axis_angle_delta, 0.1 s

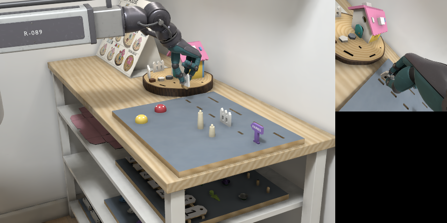R 679 -77 92, -3 -2 -100, 99 14 -4, 0, tips 15 39 121, 23 55 121, 5 53 122, -8 29 65, -17 31 56. Base. Camera 16 -1266 505, 42 83 -36, 89 -46 -3

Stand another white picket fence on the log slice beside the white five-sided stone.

position: -0.1 5.3 0.4; rotation: 0.14 0.18 0.97 4.1; thumb: 0.3 1.6 -0.8; index: -0.2 -0.9 -0.3; middle: 0.0 -0.8 -0.4; ring: 0.0 0.0 -0.1; little: 0.1 -0.1 0.1
base: 0.0 0.0 0.0
